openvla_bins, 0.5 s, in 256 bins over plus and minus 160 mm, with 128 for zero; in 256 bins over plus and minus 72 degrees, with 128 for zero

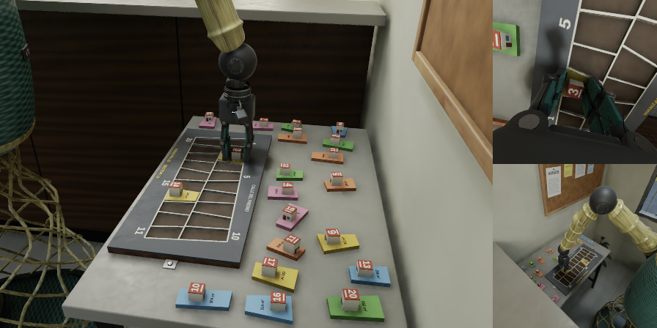R -24 -33 1084, -2 87 49, -99 -10 13, 40. Base. Camera 541, 1 -87 -49

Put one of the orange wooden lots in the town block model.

129 114 120 128 128 128 92 128 128 128
